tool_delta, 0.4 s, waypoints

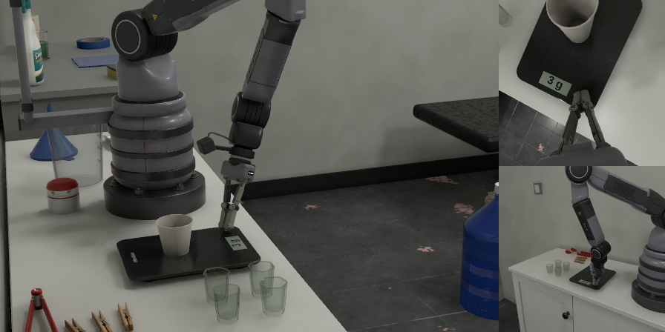R -53 532 1374, -24 91 -34, -82 0 57, 0. Camera 571, -1 30 95, 100 3 0

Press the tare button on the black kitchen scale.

R501500499500500499501
